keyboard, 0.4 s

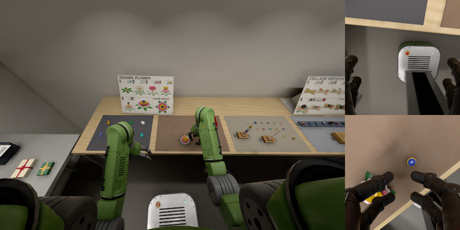R 155 687 352, -1 100 0, 72 0 -70, 24, tips 18 -20 146, 18 20 146, -18 20 147, -18 -20 146. L -201 639 223, 0 100 0, 100 0 6, 126, tips 18 74 147, 18 -74 147, -18 -74 147, -18 74 147. Base. Camera 742, 0 78 63, 100 0 0

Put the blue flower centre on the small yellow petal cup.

R> d26 f3 s8 q32
